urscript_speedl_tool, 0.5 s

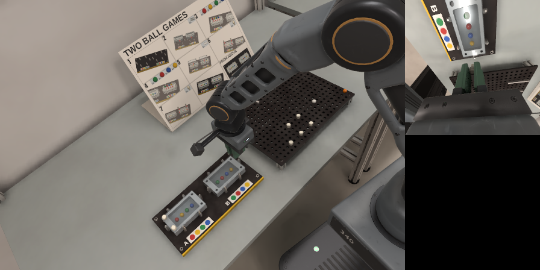R -41 682 467, 1 100 1, -67 0 75, 10. Base. Camera 751, -15 78 60, 98 19 0

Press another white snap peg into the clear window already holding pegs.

speedl(in_tool([0.222, 0.036, 0.005, 0.00, 0.00, 0.00]), a=5)
rq_move(255)
set_base([0.000, 0.000, 0.000])
